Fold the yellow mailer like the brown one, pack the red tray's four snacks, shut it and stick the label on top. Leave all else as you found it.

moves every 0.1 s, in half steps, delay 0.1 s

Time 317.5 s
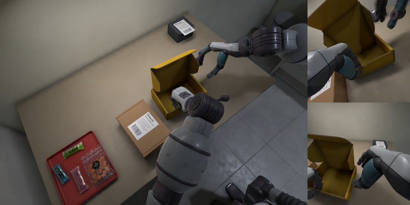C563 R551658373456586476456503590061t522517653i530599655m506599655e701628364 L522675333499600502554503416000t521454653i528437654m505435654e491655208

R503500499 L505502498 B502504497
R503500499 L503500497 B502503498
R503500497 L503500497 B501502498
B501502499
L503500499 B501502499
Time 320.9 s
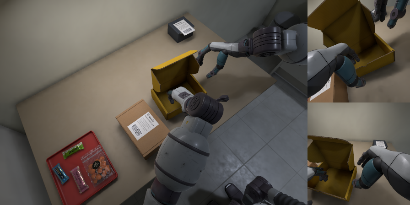C563 R551658373456586476456503590061t522517653i530599655m506599655e701627363 L522676333499600502554502416071t521488653i530397655m506397655e489656209

hold
L500474500
L498432499
L487420490500512500500
L468444474498528499500
L449470457498542499500e447440419
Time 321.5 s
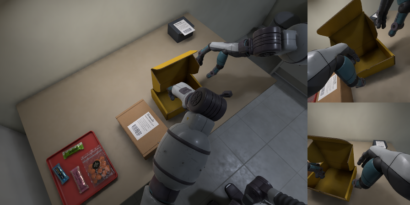C563 R551658373456586476456503590061t522517653i530599655m506599655e701627363 L520664332499600502549503413071t521488653i530397655m506397655e484650208

L435480446498552499500e443426393
L430484442499558497500
L433486445499556497500
L435486446499554497500
L432486447499552497500
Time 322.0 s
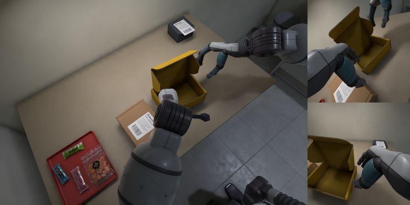C563 R551658373456586476456503590061t522517653i530599655m506599655e701627363 L505659318499600501504501400071t521488653i530397655m506397655e472631183

L425488444499548497500
L417492440501542498500
L410494437501538498500
L405496435499534497500
L402498435499530497500
